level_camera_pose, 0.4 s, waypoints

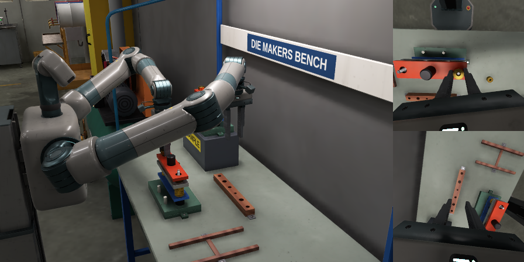R 128 554 1375, 0 100 0, -89 0 -45, 43. L -144 655 1471, 0 100 0, -50 0 87, 33. Base. Camera 832, -1 36 93, 100 2 0
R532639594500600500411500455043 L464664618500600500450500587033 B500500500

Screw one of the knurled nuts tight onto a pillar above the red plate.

R532638594 L464664618500600500548500588000
